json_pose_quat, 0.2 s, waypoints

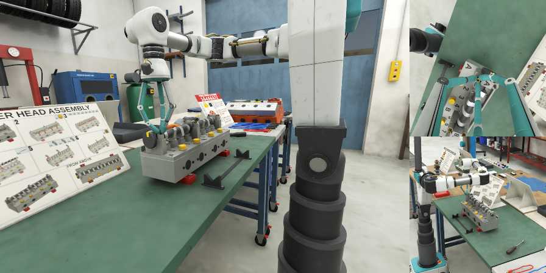R 428 91 969, 0 0 -100, 100 0 0, 5, tips 0 -9 199, 8 5 199, -8 5 199. Base. Camera -12 522 1083, 53 -82 -23, -84 -54 -4
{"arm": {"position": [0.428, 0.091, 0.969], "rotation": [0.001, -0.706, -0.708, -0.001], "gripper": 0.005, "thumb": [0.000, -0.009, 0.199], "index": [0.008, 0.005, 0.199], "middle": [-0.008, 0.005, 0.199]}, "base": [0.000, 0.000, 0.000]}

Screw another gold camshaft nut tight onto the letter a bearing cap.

{"arm": {"position": [0.428, 0.092, 0.970], "rotation": [0.000, -0.869, -0.494, 0.003], "gripper": 0.012, "thumb": [0.000, 0.007, 0.193], "index": [-0.016, -0.008, 0.187], "middle": [0.016, -0.009, 0.187]}}
